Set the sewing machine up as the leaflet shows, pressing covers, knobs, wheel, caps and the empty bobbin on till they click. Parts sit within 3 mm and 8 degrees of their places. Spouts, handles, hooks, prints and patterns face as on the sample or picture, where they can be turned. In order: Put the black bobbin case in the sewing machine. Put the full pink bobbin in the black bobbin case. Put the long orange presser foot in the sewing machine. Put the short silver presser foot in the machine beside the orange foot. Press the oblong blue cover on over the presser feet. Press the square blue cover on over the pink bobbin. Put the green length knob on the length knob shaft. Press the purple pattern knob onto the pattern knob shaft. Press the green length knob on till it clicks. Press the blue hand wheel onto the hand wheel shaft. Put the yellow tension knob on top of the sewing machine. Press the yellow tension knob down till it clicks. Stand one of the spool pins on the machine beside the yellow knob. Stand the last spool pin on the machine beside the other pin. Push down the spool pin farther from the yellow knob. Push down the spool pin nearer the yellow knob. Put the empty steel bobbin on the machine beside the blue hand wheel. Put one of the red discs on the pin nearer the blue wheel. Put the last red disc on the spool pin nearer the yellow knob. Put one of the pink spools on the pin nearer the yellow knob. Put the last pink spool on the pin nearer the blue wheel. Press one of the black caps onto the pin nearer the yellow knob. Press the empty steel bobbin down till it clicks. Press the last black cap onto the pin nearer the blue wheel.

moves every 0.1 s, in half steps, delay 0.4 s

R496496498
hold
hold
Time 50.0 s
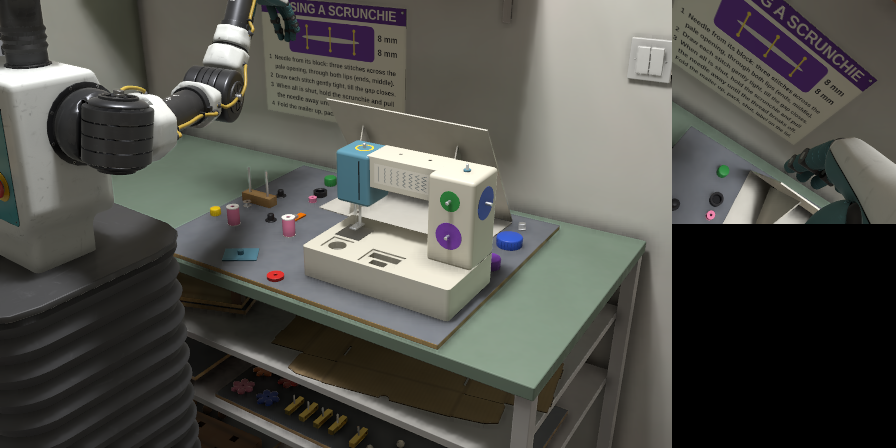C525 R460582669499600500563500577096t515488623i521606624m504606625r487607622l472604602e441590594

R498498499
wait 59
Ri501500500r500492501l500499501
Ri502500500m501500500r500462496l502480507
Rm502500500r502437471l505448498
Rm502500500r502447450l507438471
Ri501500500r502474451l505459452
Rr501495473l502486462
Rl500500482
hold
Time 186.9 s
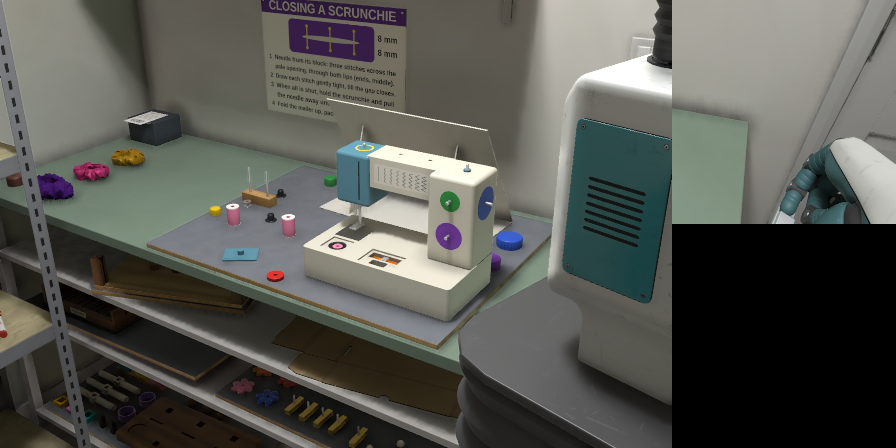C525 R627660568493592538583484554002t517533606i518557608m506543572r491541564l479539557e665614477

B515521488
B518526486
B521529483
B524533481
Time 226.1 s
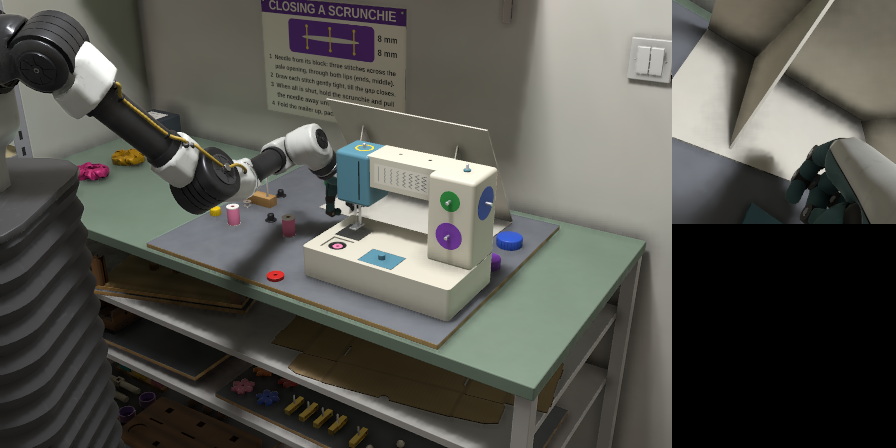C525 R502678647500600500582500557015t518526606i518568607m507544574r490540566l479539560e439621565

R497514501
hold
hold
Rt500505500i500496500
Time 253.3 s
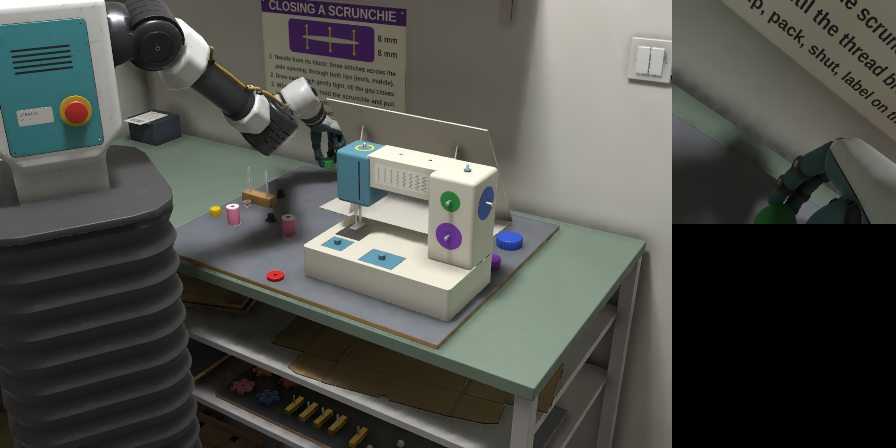C525 R491668719501600500564500577024t515528624i524566625m506567625r490540558l479540553e463613619

hold
Rr500502499l500501499
hold
hold
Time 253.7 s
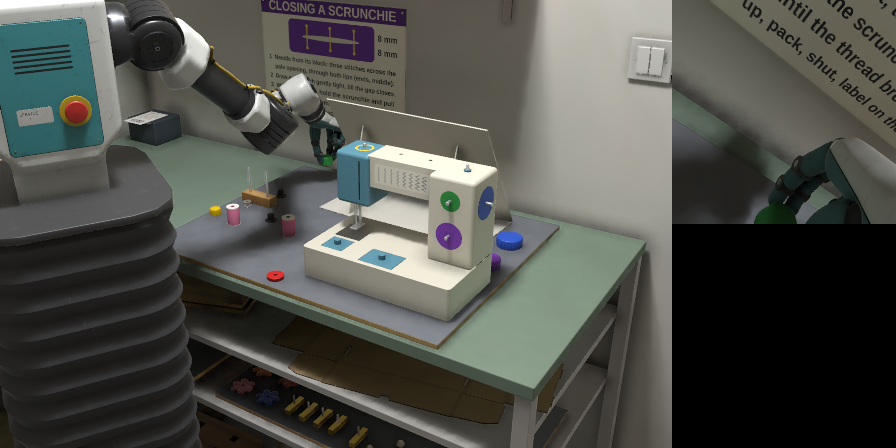C525 R490668719501600499564500577024t515528624i524566625m506567625r490541557l478541552e463613619

hold
R486492502498494495500
R471486506496488489500
R449476514492480483500
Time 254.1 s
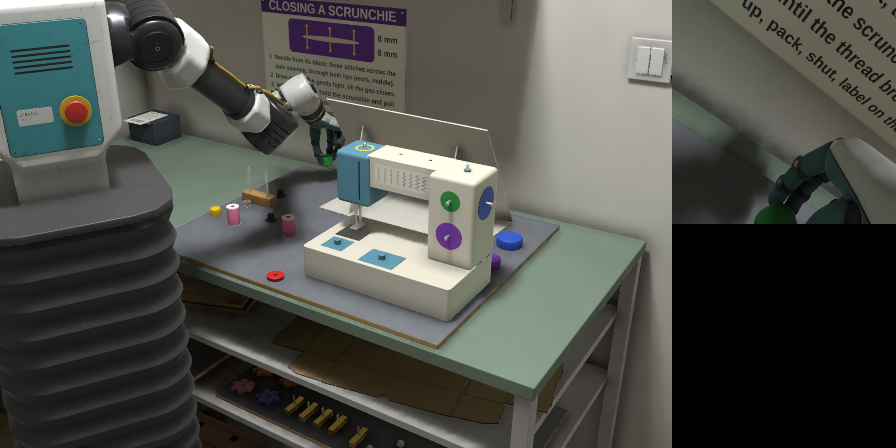C525 R490668719501600499564500577024t515528624i524566625m506567625r490543556l478542551e463613619

R439468518490476478500
R429460520489472473500
R425456518489470471500
R424450515488470470500t503519495i499489497m499490496
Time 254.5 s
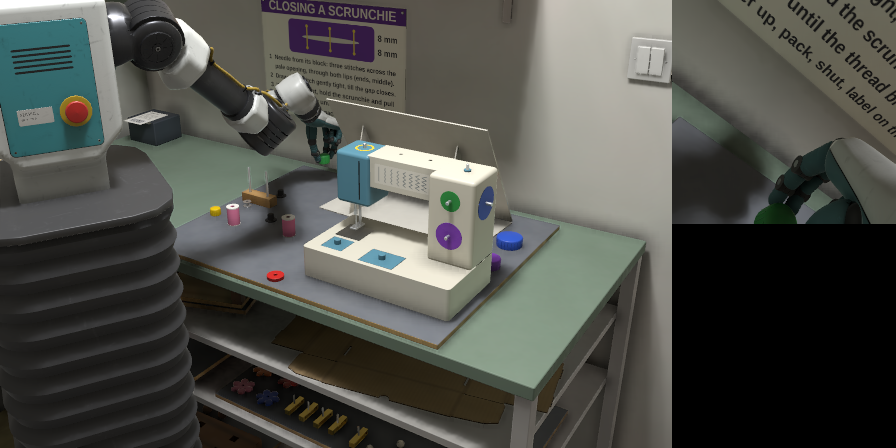C525 R488666720505600498560499580024t515528624i524566625m506567625r490543556l478542551e461613620

R423446513488472470500
R422442510488474468500
R422438506488474468500
R422434501487474467500
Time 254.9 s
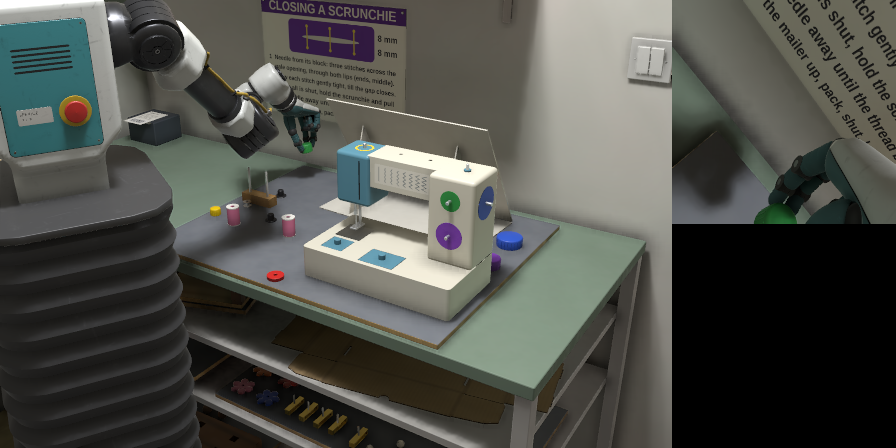C525 R475659724523597493544496590024t515528624i524566625m506567625r490543556l478542551e453616623

R425430496485476466500
R425426491485478466500
R425426485483482466500t502521494i498489497
R424424478484482464500t502521493i498488496
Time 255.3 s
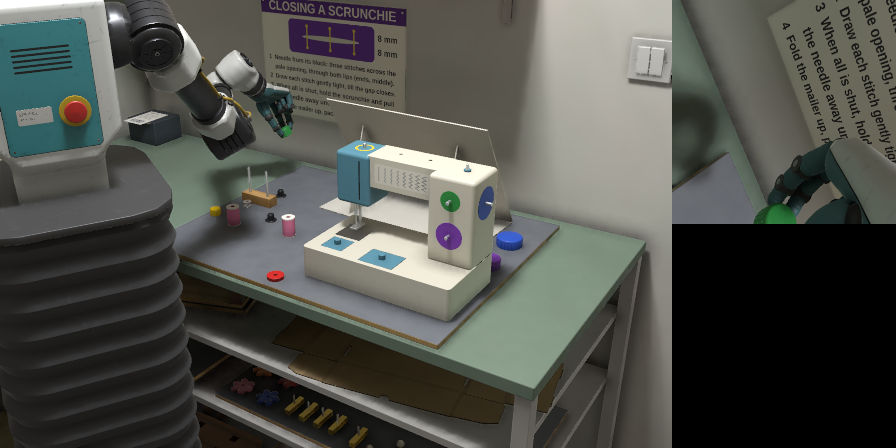C525 R462649726544590492526496596023t516527624i524566625m506566625r490543556l478542551e441618627

R425422472482484463500t502522493m500490496
R428422464479486464500t503524492i498486496m500489496
R432424457477488465500t503527490i498485495m500488495
R434430452476490467500
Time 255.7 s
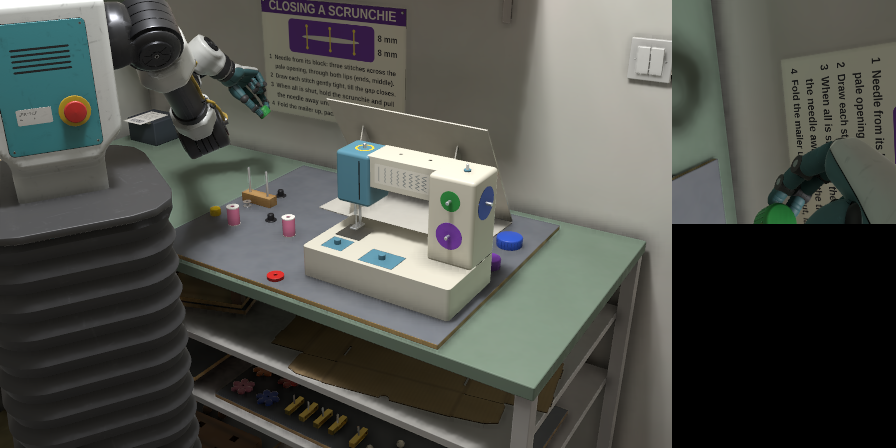C525 R448635724564576490513502599023t516528624i524566625m506566625r490543556l478542551e428619630

R440438450477494469500
R452450456481496474500
R466464464485498480500
R482480478
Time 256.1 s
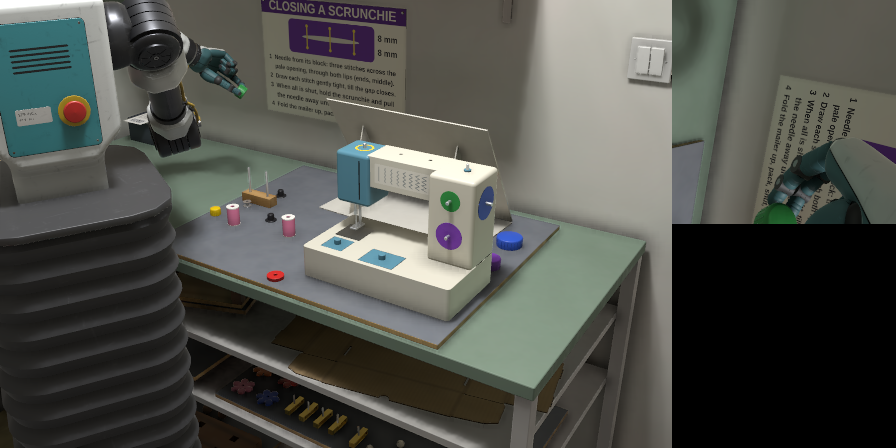C525 R436620718581558488505514599023t516528624i524565625m506566625r490543556l478542551e414619630

R493490490495500496500
hold
hold
hold
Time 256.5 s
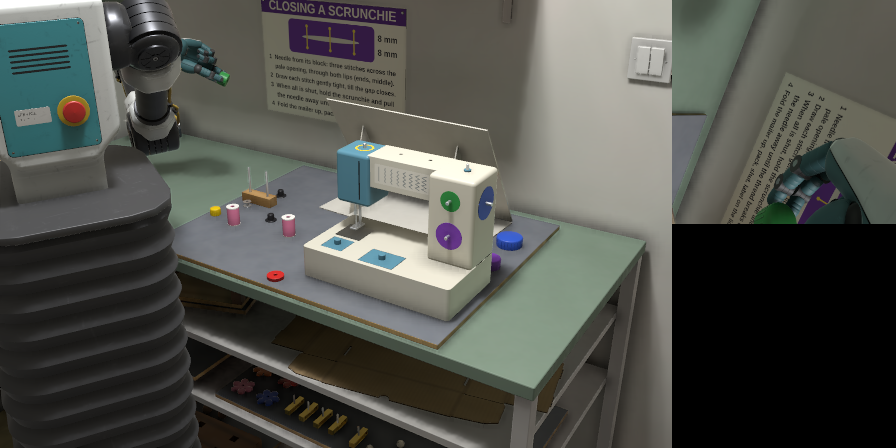C525 R427611710589543485505525597023t516528624i525565625m506566625r490543556l478542551e403618629

hold
hold
B499500501
B495499502
B489499505
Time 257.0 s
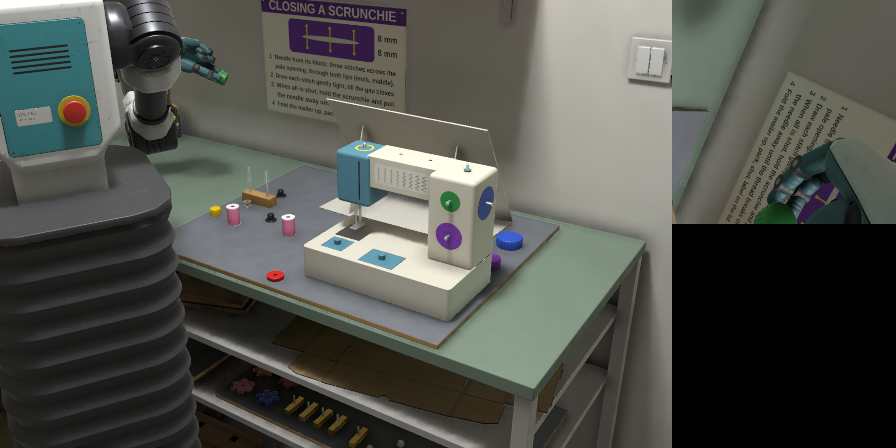C525 R427611710589542484505526596023t516528624i525565625m506566625r490543556l478542551e402618629

B483498507
B478497510
B473495512
B468495515
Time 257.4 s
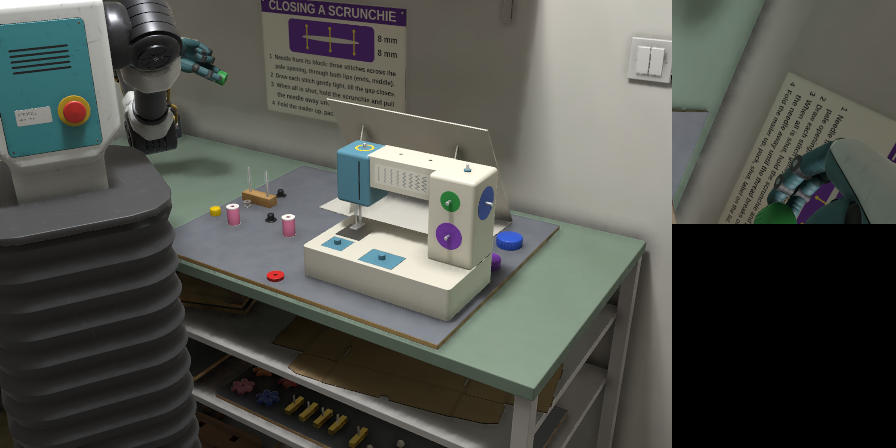C525 R427611710590542484505526596023t516528624i525565625m506566625r490543556l478542551e402618628

B463494517
B458494519
B452492521
B448492523
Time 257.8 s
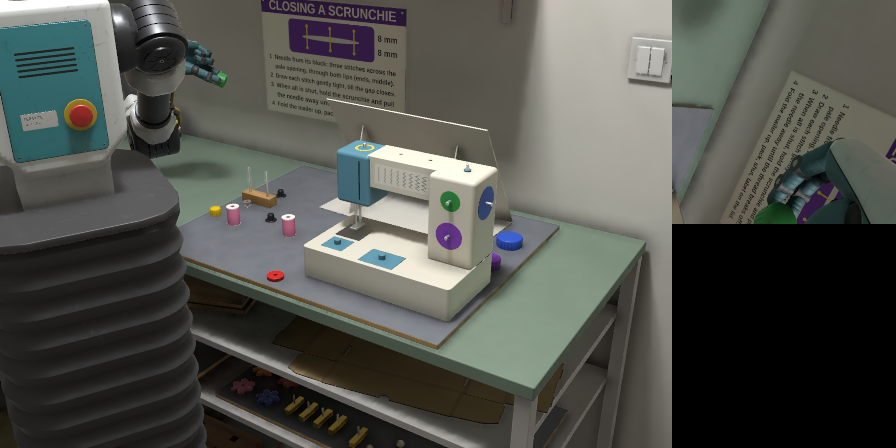C525 R428611703590542487502526597023t516528624i525565625m506566625r490543556l478542551e405618621

B444491525
B442491527
B437489529
B434489530
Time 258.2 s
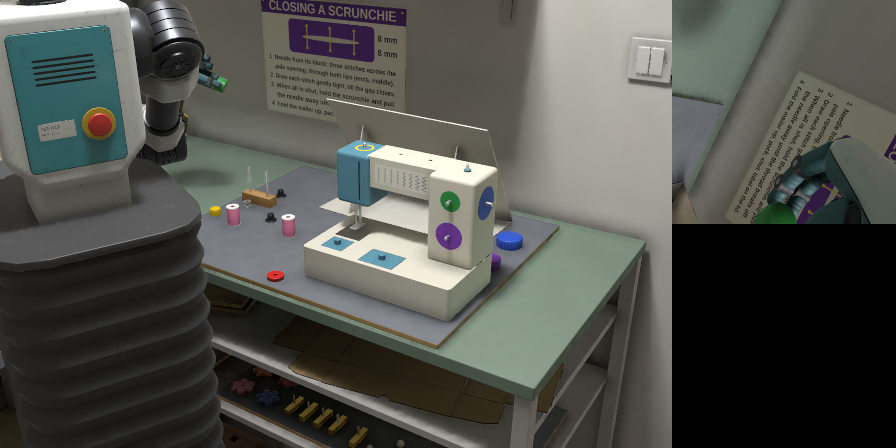C525 R429611692590542491497526597023t516528624i525565625m506566625r490543556l478542551e411618609

B431488531
B429488532
B427487534
B426487534
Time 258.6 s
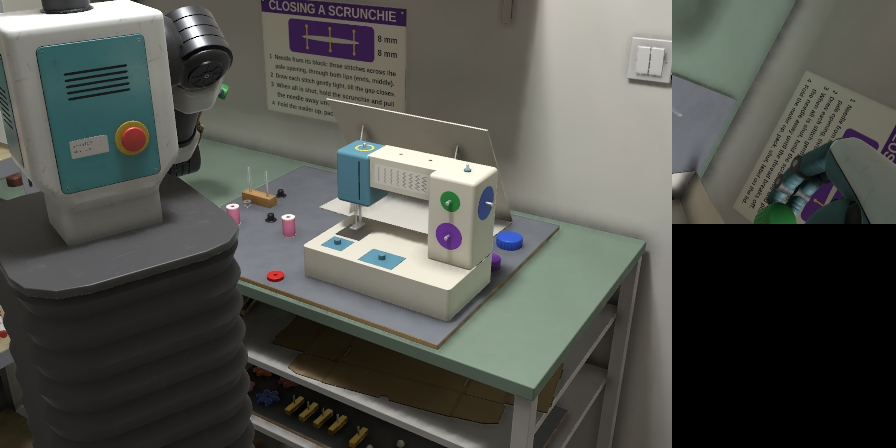C525 R432611675591542498490526596023t516528624i525565625m506566625r490543556l478542551e420618591

B424487535
B422487535
B422487536
B422486535
